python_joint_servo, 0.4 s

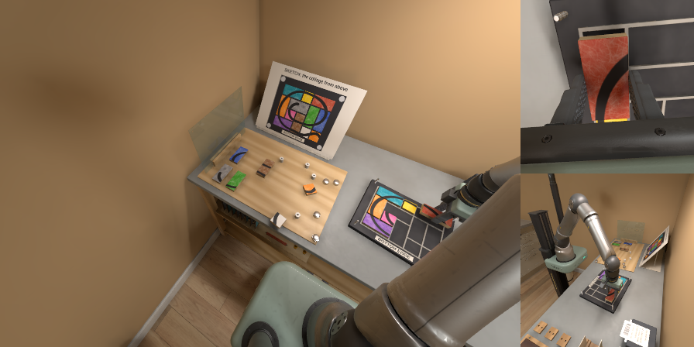R joints 13 38 -12 99 11 44 66, 541 -194 62, 0 1 -100, -100 9 0, 41. Torso joints 509. Base. Camera -7 188 690, 49 30 -82, 53 -85 0
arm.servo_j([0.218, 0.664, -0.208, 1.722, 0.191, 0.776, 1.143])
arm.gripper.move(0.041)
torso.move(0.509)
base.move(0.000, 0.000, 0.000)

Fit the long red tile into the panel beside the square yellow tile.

arm.servo_j([0.221, 0.687, -0.202, 1.726, 0.198, 0.748, 1.138])
arm.gripper.move(0.029)
